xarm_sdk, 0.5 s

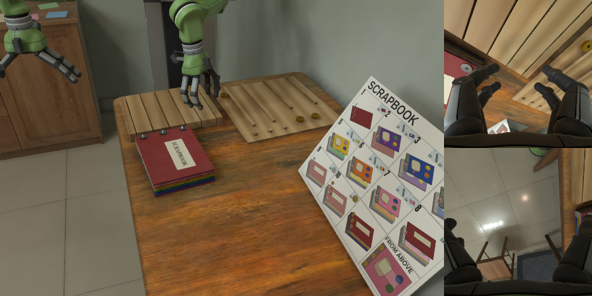R 548 -299 198, 0 0 -100, -7 100 0, 126, tips 18 -100 127, 18 103 129, -18 101 129, -18 -103 128. L 432 129 94, 2 14 -99, -85 53 6, 71, tips 18 48 146, 18 -40 147, -18 -40 147, -18 39 147. Base. Camera 1448 226 654, -81 -3 -59, -4 100 0
right.set_servo_cartesian([548.4, -299.4, 197.5, -179.9, 0.1, -175.7])
right.set_gripper_position(850)
right.move_thumb(18.5, -99.8, 127.5)
right.move_index(18.4, 102.8, 128.8)
right.move_middle(-18.4, 101.2, 129.3)
right.move_ring(-18.4, -102.5, 128.4)
left.set_servo_cartesian([432.0, 129.4, 93.6, 176.7, 7.7, -122.4])
left.set_gripper_position(481)
left.move_thumb(18.3, 47.9, 146.4)
left.move_index(18.4, -39.5, 146.7)
left.move_middle(-18.4, -39.7, 146.6)
left.move_ring(-18.4, 39.3, 146.7)
base.move(0.0, 0.0, 0.0)

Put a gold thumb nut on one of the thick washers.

right.set_servo_cartesian([548.2, -299.5, 197.8, -179.9, 0.2, -175.7])
right.move_thumb(18.5, -100.6, 126.7)
right.move_middle(-18.4, 101.9, 128.8)
left.set_servo_cartesian([364.4, 158.7, 95.8, 176.4, 12.7, -102.4])
left.set_gripper_position(266)
left.move_thumb(18.3, 27.6, 146.4)
left.move_index(18.4, -25.7, 146.8)
left.move_middle(-18.4, -25.9, 146.7)
left.move_ring(-18.4, 25.7, 146.8)
base.move(-0.1, 0.0, 0.0)
